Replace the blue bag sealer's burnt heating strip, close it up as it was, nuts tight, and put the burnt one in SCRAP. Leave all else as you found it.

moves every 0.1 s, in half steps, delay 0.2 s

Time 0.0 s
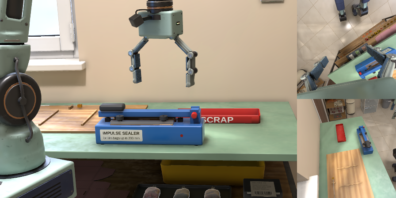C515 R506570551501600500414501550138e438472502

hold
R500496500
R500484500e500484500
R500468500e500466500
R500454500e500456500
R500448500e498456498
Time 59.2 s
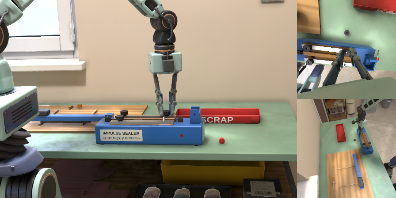C515 R509607632500600500598500522022e449481602

R500500500500492500500
R500500500500454500500e512496481
R500500500502412500500
R500500498502392500500
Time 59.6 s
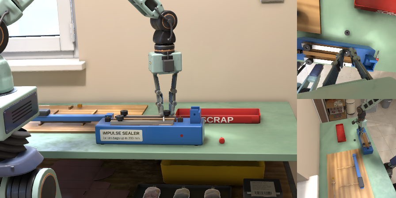C515 R509607632500600499594500535022e450481600

R500500500502390500500
R500500500502390500500
R500500500502390500500
R500500500502390502500
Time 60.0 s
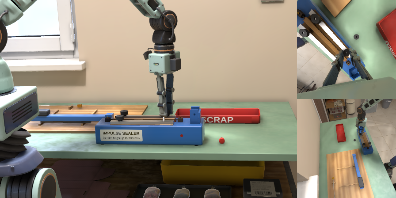C515 R509607632500600499539501592022e454481594

R500500500502390502500e526504461
R500500500502390502500
R500498500504390502500
R500498500504390502500
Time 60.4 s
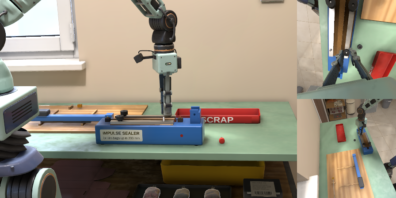C515 R509607632501600499459501591022e459481587

R500498500502390502500
R500498500502390502500
R500498500502388502500e526516461
R500498500502392502500
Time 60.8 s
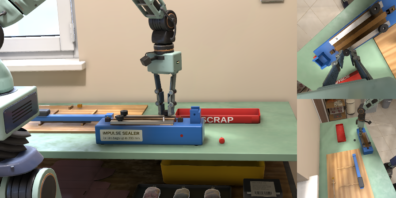C515 R509607632501600499405501531022e463483581

R500498500502390502500
R500498500502390502500
R500498500502388502500
R500498500500388502500
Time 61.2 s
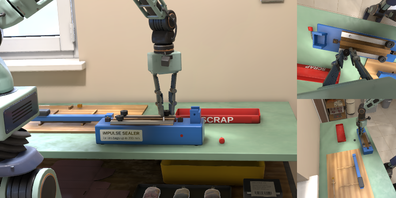C515 R509607632501600500412501452022e467486574

R500498500500388502500e523526468
R500498500500390502500
R500498500500398502500
R500498500500430500500
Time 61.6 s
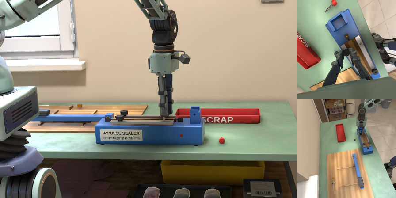C515 R509608632500600500476500403022e471491568

R500498500500474500510
R500498500500534500508
R500498500500586500500
R498500500500608500500e486482521
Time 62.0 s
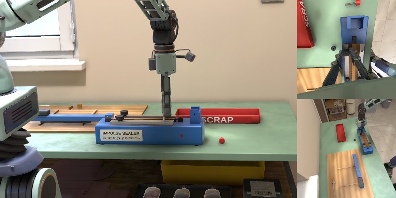C515 R509607632500600500496500400032e472492567

R498500500500612500500
R498500500500612502500
R500500500498610502500
R502502500498610500500
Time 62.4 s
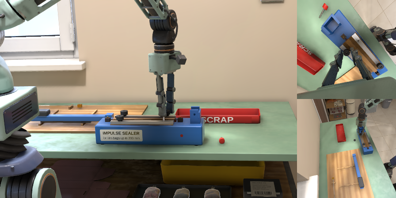C515 R509607632500600500424500435030e468487572

R500500500498614500500
R498500500498612500500e482486526
R500500500498612500500
R500502500498612500500
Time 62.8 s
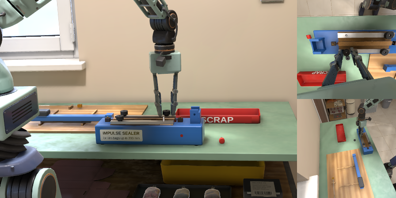C515 R509607632500600500401500512030e464484579

R500500500500612500500
R500498500500610500500
R500500500498610500500
R500502502498612500500
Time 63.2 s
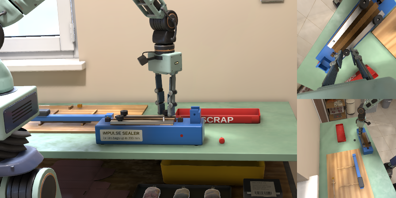C515 R509607632500600500443500582030e460482585

R500500500498612500500e481496528
R500500498498612500500
R500500500498610500500
R500500502500612500500
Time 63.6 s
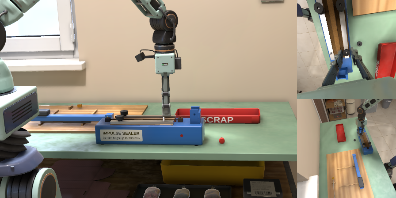C515 R509607632500600500522500598030e455481592

R500500500500610500500
R500500498498612500500
R498502500498610500500e481504528
R500502500498612500500
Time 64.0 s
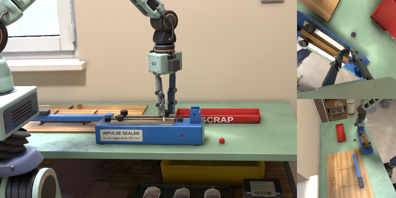C515 R509607632500600500587500549030e450481599

R500500498498612500500
R500500500498612500500
R500500502498606500500
R500500500500572500500
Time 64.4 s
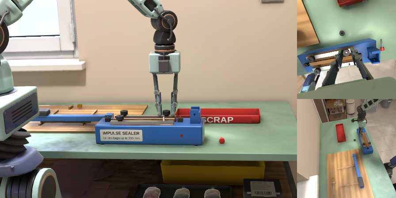C515 R509607632500600500595500469030e446482605

R500500500500532498486
R502500498500512498500
R500500500500506500500
R500500500
